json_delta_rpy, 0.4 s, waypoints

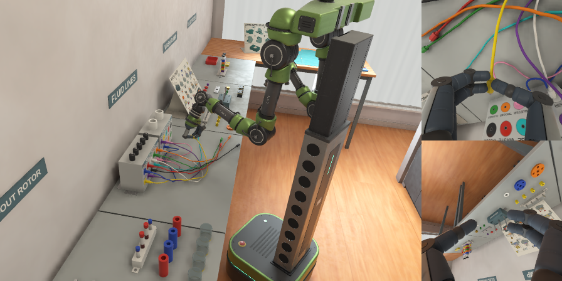R 398 -339 1087, 47 6 -88, 17 97 16, 47, tips 0 -33 130, 12 32 131, -12 31 130. L 467 282 950, 9 -15 -98, 12 98 -14, 2, tips 0 8 125, 12 -10 130, -12 -12 131. Base. Camera -547 1418 1895, 52 -67 -53, -76 -65 7

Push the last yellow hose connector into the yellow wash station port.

{"right": {"position": {"x": 0.1, "y": 0.3, "z": 0.0}, "grip": 0.38, "thumb": {"thumb_x": 0.0, "thumb_y": -0.7, "thumb_z": -0.2}, "index": {"index_x": 0.0, "index_y": 0.1, "index_z": -0.1}, "middle": {"middle_x": 0.0, "middle_y": 0.1, "middle_z": -0.1}}, "left": {"position": {"x": 44.0, "y": 70.5, "z": 0.8}, "rotation": {"roll": 0.2, "pitch": 0.3, "yaw": 30.3}, "grip": 0.00, "thumb": {"thumb_x": 0.0, "thumb_y": -18.0, "thumb_z": -13.9}, "index": {"index_x": 0.0, "index_y": 17.3, "index_z": -12.1}, "middle": {"middle_x": 0.0, "middle_y": 19.6, "middle_z": -12.8}}, "base": {"forward": -0.1, "left": -0.1, "turn_left": 0.0}}
